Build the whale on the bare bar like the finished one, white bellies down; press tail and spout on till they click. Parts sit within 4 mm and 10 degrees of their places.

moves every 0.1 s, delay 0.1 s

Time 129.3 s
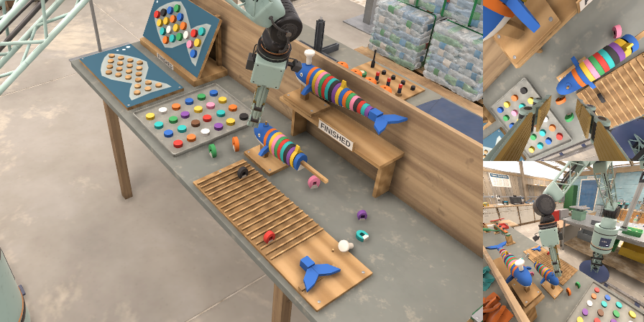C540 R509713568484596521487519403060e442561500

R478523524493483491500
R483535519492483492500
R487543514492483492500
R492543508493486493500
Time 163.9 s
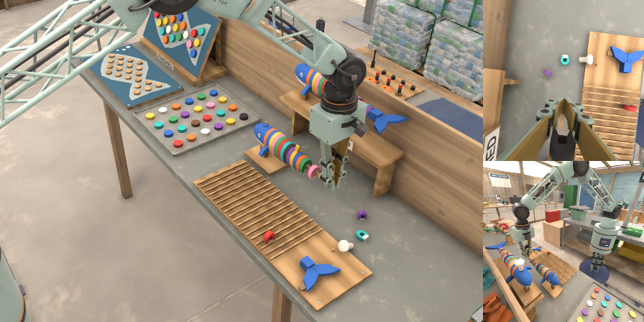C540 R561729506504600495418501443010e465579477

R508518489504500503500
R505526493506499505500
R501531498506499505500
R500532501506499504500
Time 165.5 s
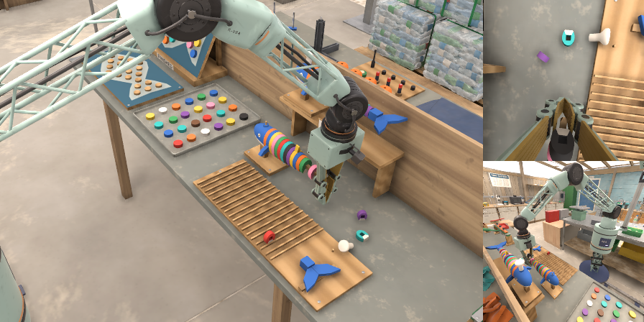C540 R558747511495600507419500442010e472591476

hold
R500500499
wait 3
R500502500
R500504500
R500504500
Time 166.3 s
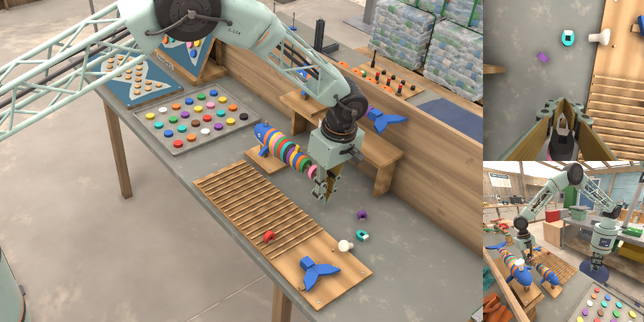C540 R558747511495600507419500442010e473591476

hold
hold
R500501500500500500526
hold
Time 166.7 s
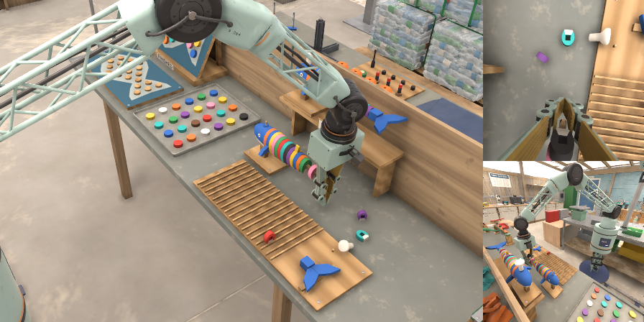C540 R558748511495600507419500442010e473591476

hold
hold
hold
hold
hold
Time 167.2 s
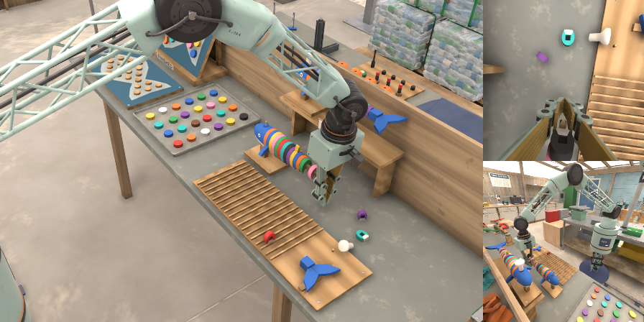C540 R558748511495600507419500442011e473591476

hold
hold
hold
hold
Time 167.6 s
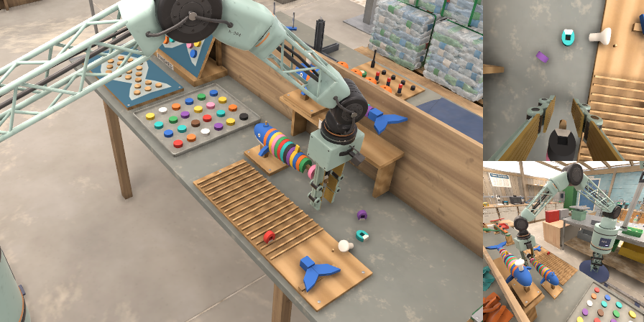C540 R558748511495600507419500442040e473592476

hold
hold
hold
R501488499499500500500
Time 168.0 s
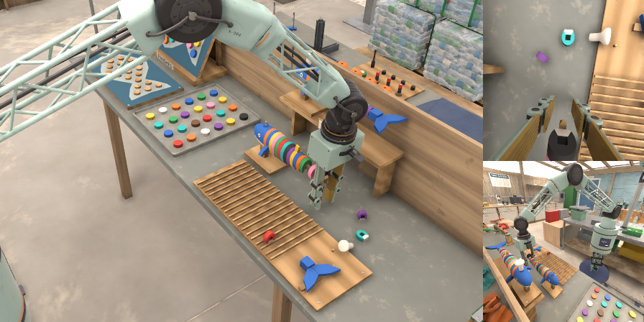C540 R558748511495600507419500442040e473592476

R501475498498500499500
R502466498498500498500
R501468497497500498500
R502470497497500499500
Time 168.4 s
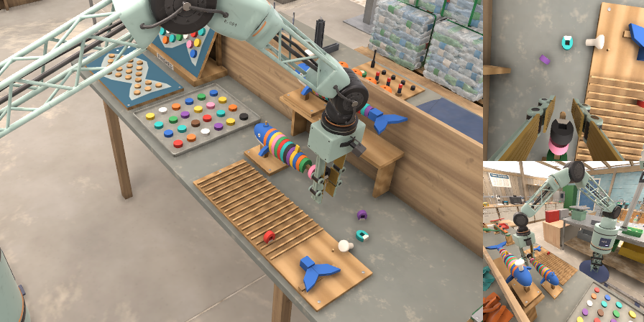C540 R558740510497600505419501442040e470586476

R502468498497500499500
R502469498497500499500
R501473498497500499500
R501484499
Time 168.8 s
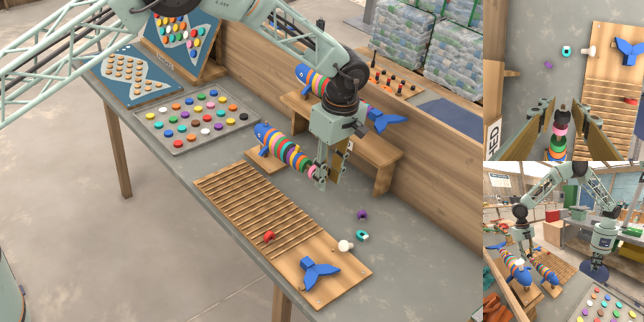C540 R559727509499600502419500442040e466578476

hold
R500501500
hold
hold
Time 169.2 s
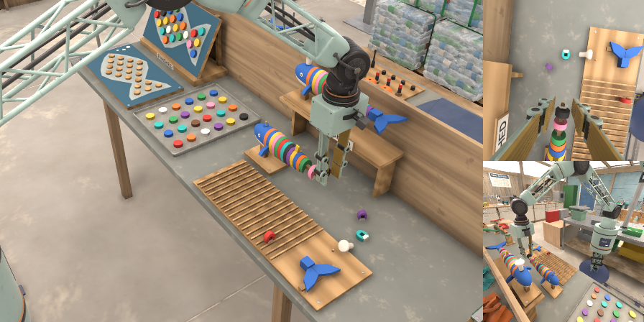C540 R559723509500600500419500442040e464576476

R499502502
R498502503
R498502503
hold
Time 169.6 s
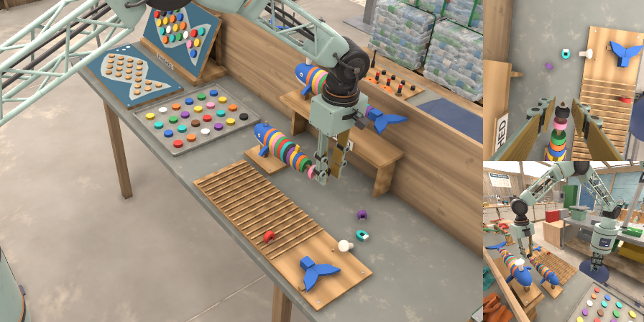C540 R559723509500600500419500442040e464576476

hold
hold
R500499500500500500460
hold
hold
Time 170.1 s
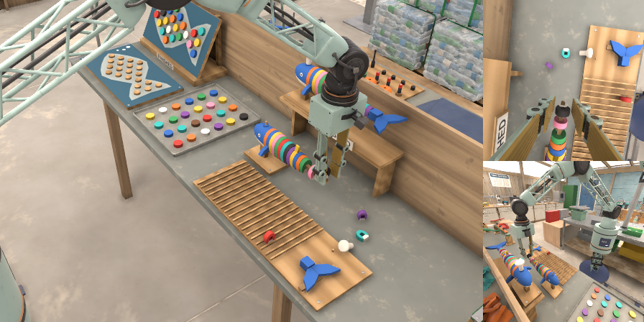C540 R558723509500600500419500442040e464576477

hold
hold
hold
R501500499
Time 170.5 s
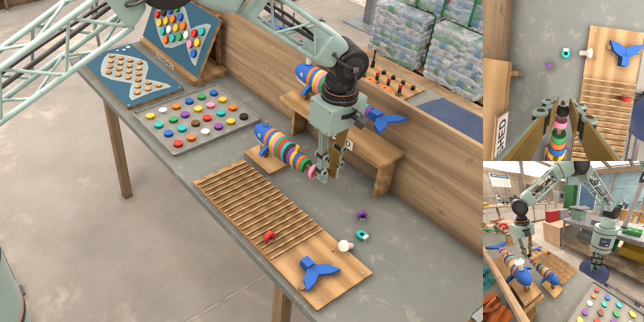C540 R558723509500600500419500442025e464576477

R505498493
R510496486
R513500482
R513507483
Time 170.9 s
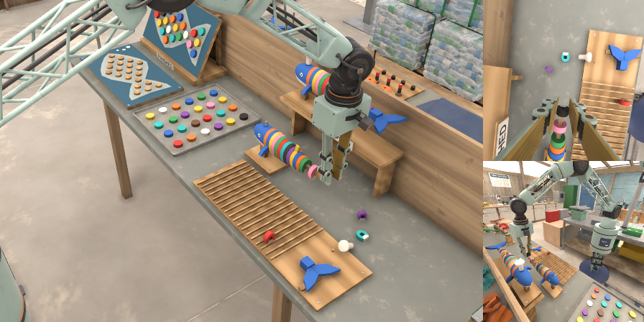C540 R561722506500600500419500442025e465577475

R508517489
R502521496
R500516501
hold
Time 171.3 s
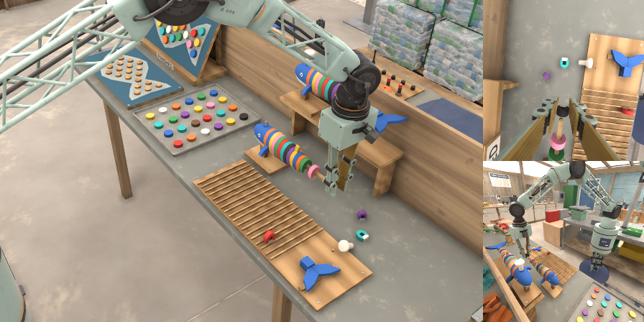C540 R564729502499600500419499442025e469581472

hold
hold
R497501503
R494500507500500499500
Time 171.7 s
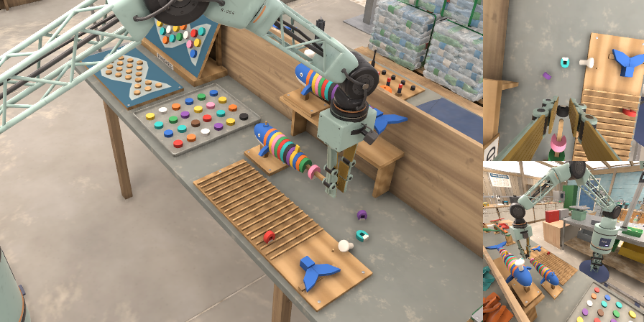C540 R564730502500600500419500442025e469582473

R494500508
R495499507
R496501506
R496501505
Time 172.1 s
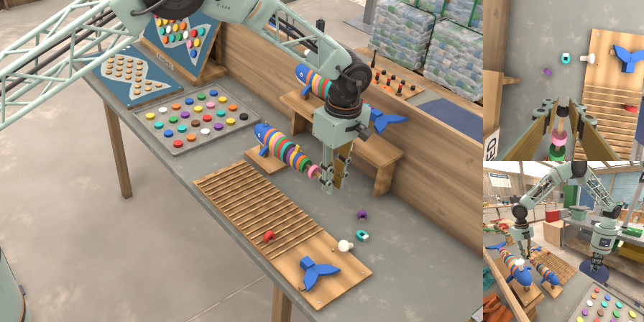C540 R561730505501600500419501442025e467580475

hold
hold
hold
hold
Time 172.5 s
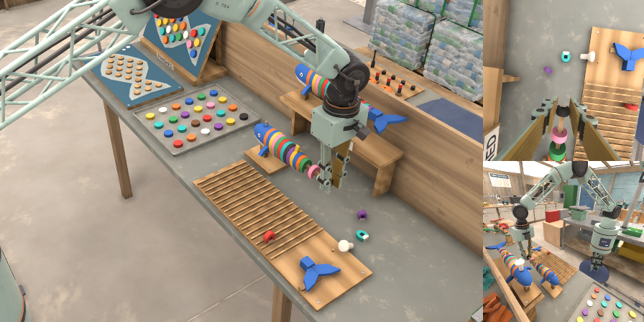C540 R561730506502600500419501442028e466579476

R496500506
R491500513
R486500519
R485500521
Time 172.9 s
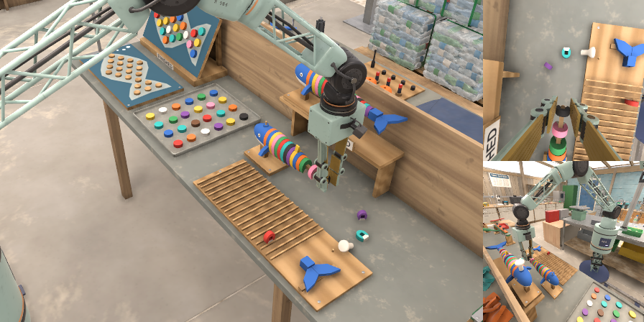C540 R558730510501600500419501442030e466579477

R486500519
R489500516
R490500514
R491500513
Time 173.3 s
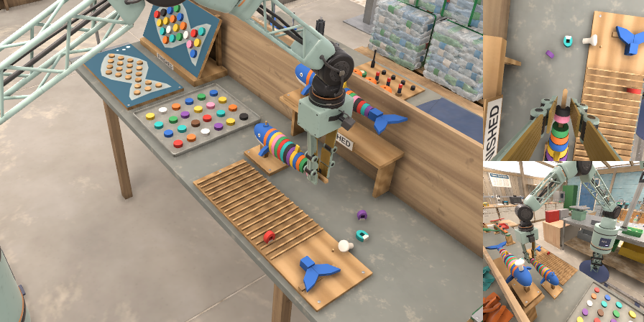C540 R553730517501600500419501442030e462577482

R494500508500500501500
hold
hold
hold
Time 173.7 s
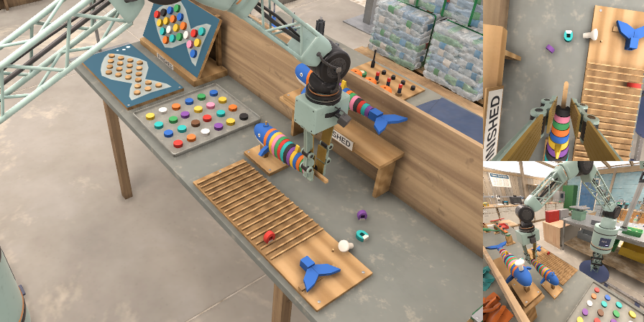C540 R551730520500600499419500442031e462577484

R500499500500500500519
hold
R500498501
R500496500
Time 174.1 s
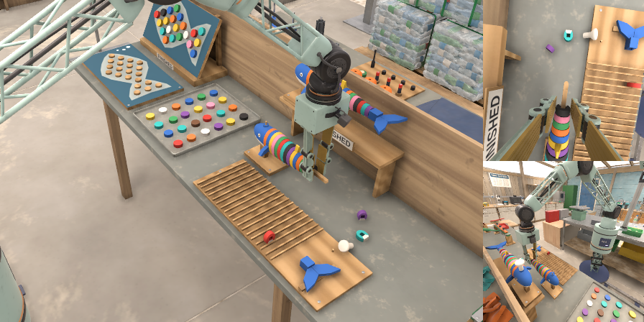C540 R551729520500600499419500442041e462577484

R498485497
R495475492
R486472479
R478480466
